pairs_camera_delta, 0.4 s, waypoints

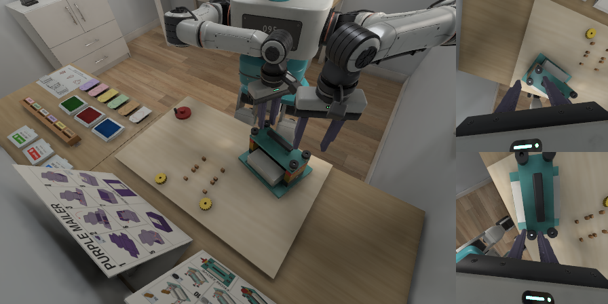R 131 -100 709, 5 59 81, -92 34 -19, 31. L 217 -20 554, 5 59 81, -99 -9 13, 60. Base. Camera 681, -5 -59 -81

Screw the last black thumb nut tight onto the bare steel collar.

R: position x=+0 y=+0 z=+0 rotation rx=+0.0 ry=+0.7 rz=+0.7 grip=-31 | L: position x=+0 y=-1 z=+0 | base forward=+0 left=+0 turn_left=+0.0
